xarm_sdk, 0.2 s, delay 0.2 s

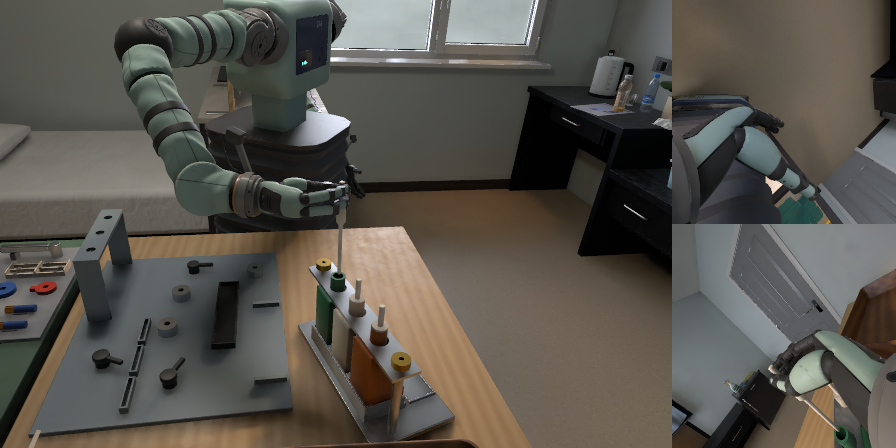R 408 -609 1182, 66 75 -1, 75 -66 -1, 4, tips 13 31 104, 20 47 105, 5 48 104. L 145 240 812, 82 -57 -10, -7 -27 96, 81, tips 13 10 103, 18 -89 104, 3 -90 105. Base. Camera 641 -1196 1469, -33 82 -47, 92 40 4
right.set_servo_cartesian([407.8, -608.6, 1181.6, -114.6, -89.2, -17.0])
right.set_gripper_position(40)
right.move_thumb(12.7, 31.1, 103.5)
right.move_index(19.6, 47.0, 104.7)
right.move_middle(4.8, 48.0, 104.2)
left.set_servo_cartesian([145.1, 239.6, 811.7, 95.8, -14.9, 53.8])
left.set_gripper_position(850)
left.move_thumb(12.7, 10.3, 103.3)
left.move_index(17.8, -89.0, 104.3)
left.move_middle(3.5, -89.5, 105.2)
base.move(0.0, 0.0, 0.0)

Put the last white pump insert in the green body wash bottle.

right.set_servo_cartesian([409.3, -608.0, 1173.2, -110.6, -87.8, -21.0])
right.set_gripper_position(0)
right.move_thumb(13.7, 38.8, 101.0)
right.move_index(18.9, 43.2, 103.3)
right.move_middle(4.7, 44.4, 102.6)
left.set_servo_cartesian([145.3, 239.7, 811.6, 95.9, -14.9, 53.7])
base.move(-0.1, 0.0, 0.0)
